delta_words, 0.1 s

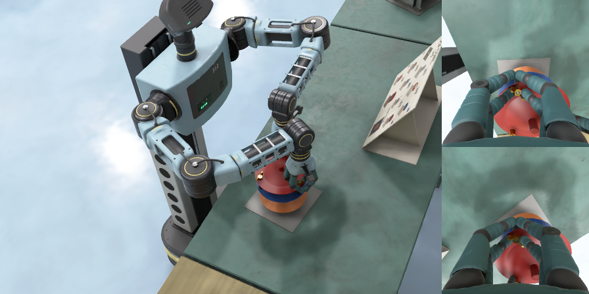R 82 1325 1001, 1 100 -5, -96 0 -28, 0, tips 19 -6 130, 19 8 130, -19 15 132, -19 -12 132. L 50 1325 1154, 4 100 4, 77 0 -64, 0, tips 18 6 130, 19 -7 130, -19 -9 131, -19 18 132. Base. Camera 2292, -9 74 66, 99 13 0

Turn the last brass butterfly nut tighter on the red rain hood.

R right 3 away 2 ccw 8 open 1t500502500i500497499m500493498r500506498 L left 1 away 1 tipaway 0t500499499i500504499m500504498r500492497 B500500500
